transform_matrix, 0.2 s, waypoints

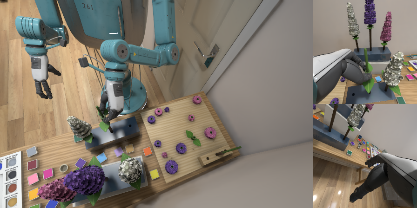R 416 -162 172, 0 0 -100, 100 0 0, 96, tips 15 -12 123, 21 106 124, 4 106 125. L 568 103 255, 36 -45 -82, -77 -63 0, 4, tips 16 -33 124, 16 -59 125, 7 -45 62. Base. Camera 751 249 761, -45 6 -89, -7 99 10
right matrix: 0.000 1.000 0.000 0.416 1.000 0.000 0.000 -0.162 0.000 0.000 -1.000 0.172; gripper: 0.096; thumb: 0.015 -0.012 0.123; index: 0.021 0.106 0.124; middle: 0.004 0.106 0.125
left matrix: 0.521 -0.774 0.361 0.568 -0.632 -0.634 -0.446 0.103 0.574 0.004 -0.819 0.255; gripper: 0.004; thumb: 0.016 -0.033 0.124; index: 0.016 -0.059 0.125; middle: 0.007 -0.045 0.062
base: 0.000 0.000 0.000

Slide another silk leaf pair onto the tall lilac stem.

left matrix: 0.520 -0.773 0.362 0.568 -0.632 -0.634 -0.446 0.103 0.575 0.003 -0.818 0.235; gripper: 0.000; index: 0.016 -0.058 0.125
